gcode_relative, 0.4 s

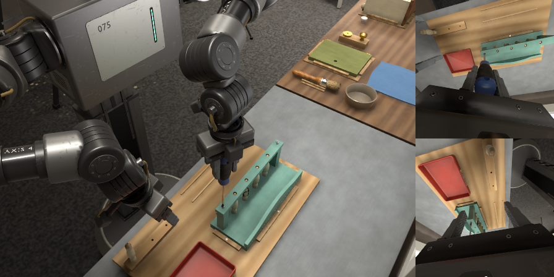R 458 -210 205, -4 31 -95, -99 -13 0, 84. L 527 -64 279, 0 -1 -100, 30 95 -1, 32. Base. Camera 860 -433 925, -49 47 -74, 71 71 -2

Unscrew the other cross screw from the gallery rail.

T2 G91 G1 X0.3 Y-1.2 Z4.4 A0.2 B-0.1 C-33.8 S0.0
